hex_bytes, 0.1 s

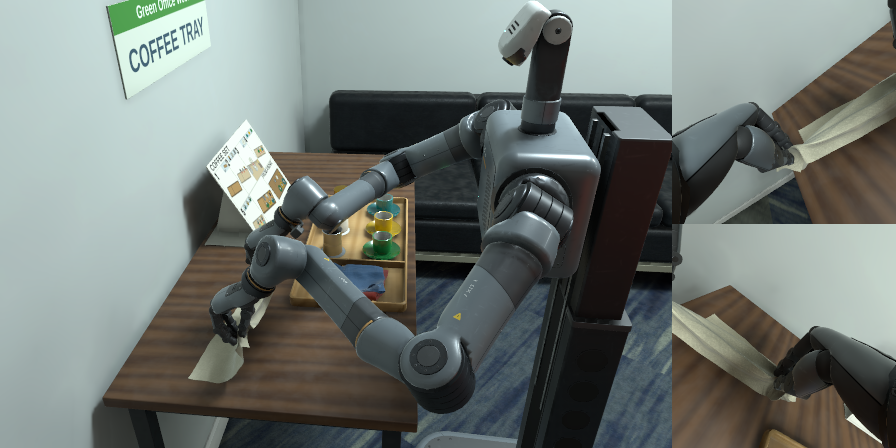R -182 719 1060, 0 100 -2, -99 0 12, 0, tips 16 37 124, 24 52 125, 6 53 125, -13 48 121. L -210 713 847, 1 100 2, 99 -1 -13, 0, tips 16 -39 125, 24 -54 125, 6 -53 125, -13 -47 121. Base. Camera 868, -1 49 87, 100 2 0

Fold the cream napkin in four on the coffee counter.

8017FF7B7800800800FFB8008008008008008008008008008008008007FB8017B7800800800FFF800800800800800800800800800800800800800800800
